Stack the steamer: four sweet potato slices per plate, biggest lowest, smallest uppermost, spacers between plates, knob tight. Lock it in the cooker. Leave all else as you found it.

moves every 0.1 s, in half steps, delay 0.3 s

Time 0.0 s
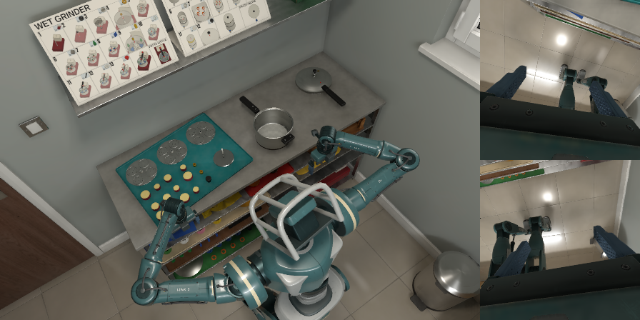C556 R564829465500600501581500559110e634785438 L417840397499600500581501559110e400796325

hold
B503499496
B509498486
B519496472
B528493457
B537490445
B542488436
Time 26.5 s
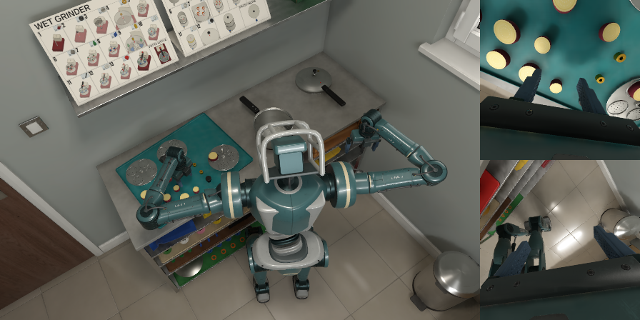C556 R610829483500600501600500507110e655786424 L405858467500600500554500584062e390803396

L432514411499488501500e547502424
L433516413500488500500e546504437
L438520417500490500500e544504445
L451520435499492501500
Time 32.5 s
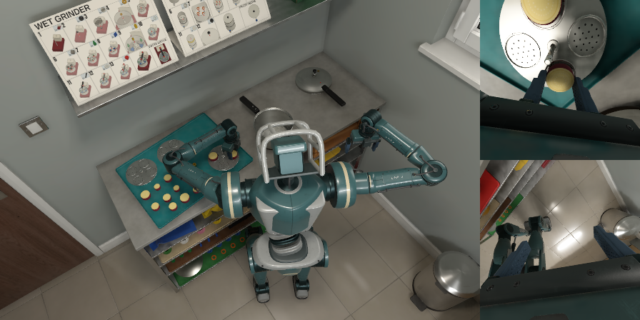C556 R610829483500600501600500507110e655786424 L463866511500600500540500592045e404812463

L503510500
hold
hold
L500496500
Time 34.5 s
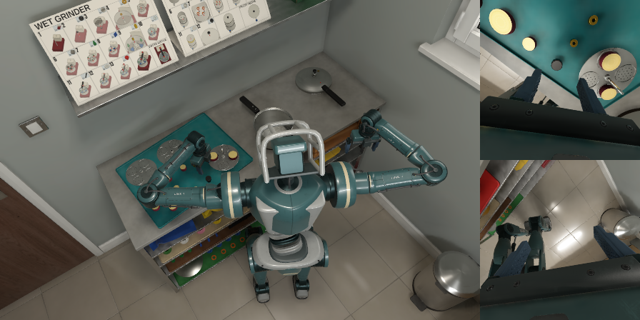C556 R610829483500600501600500507110e655785424 L429846477500600501540499592062e387801414

L433554434
L445562445
L464558465
L482544484e506500487
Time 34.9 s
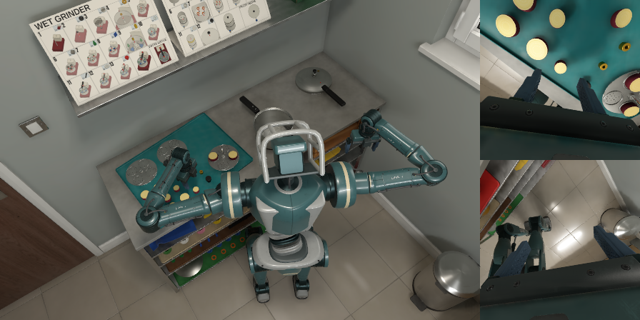C556 R610829483500600501600500507110e655785424 L413853461501600500540499591062e393798388

L494526495
hold
hold
hold
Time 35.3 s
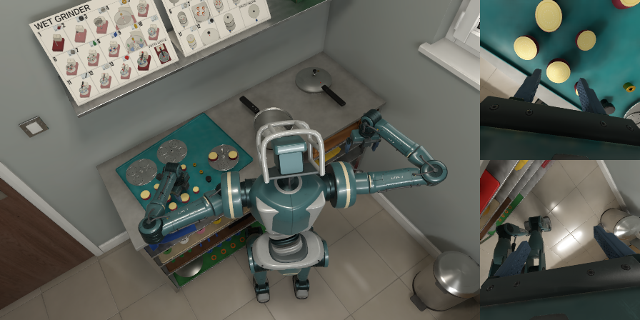C556 R610829483500600501600500507110e655786424 L405865453501600500540500591062e397796379

L500504500
L500512500
L501522499
L501528499
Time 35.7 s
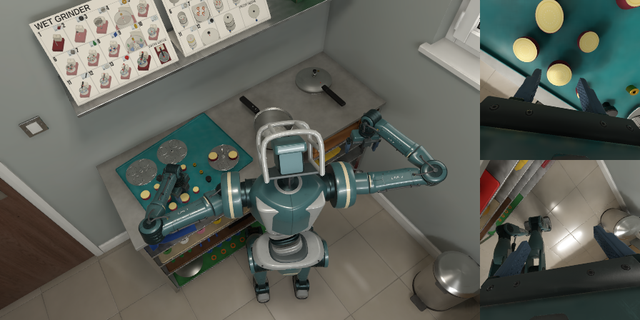C556 R610829483500600501600500507110e655786424 L405866452500600500540500592062e397796379

L499524499
L500516500
L500508500
hold
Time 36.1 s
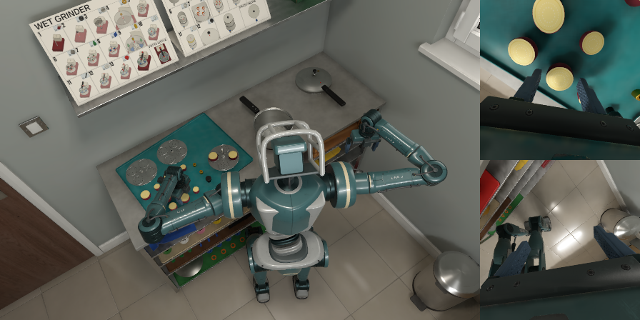C556 R610829483500600501600500507110e655786424 L405871452500600500540500591062e396796380

hold
L500500500500500500481
hold
hold
hold
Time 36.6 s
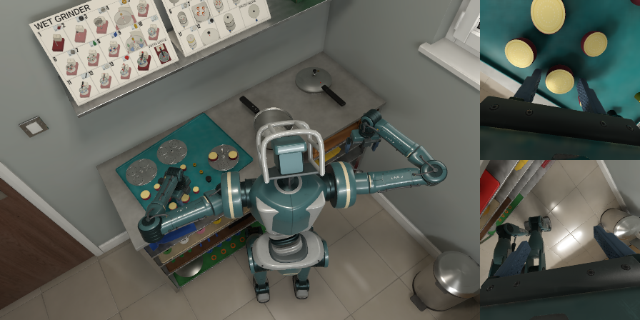C556 R610829483500600501600500507110e655786424 L405872452500600500540500591062e396796381

L500496500
L501484501
L506468505500500500497
L524452524500502500500
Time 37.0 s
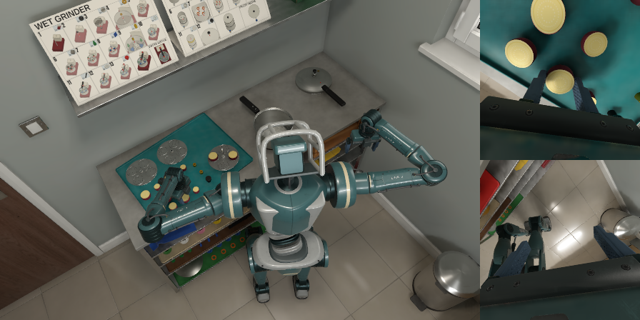C556 R610829483500600501600500507110e655786424 L405872452500600500540500591045e396796381

L545446546500506500500
L563456565500508500500
L572470570500508500500
L575482573500508500500
